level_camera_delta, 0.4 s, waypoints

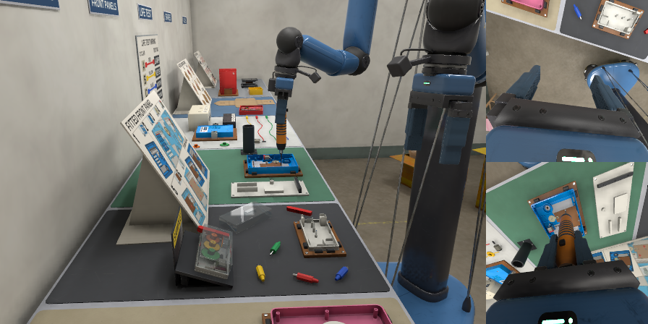R 107 254 1144, -11 99 1, -12 0 -99, 29. L 310 196 617, -7 99 -9, -12 8 99, 94. Base. Camera 1227, -1 32 95, 100 2 0

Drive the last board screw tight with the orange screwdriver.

R500502501500500500472 L500500500 B500500500
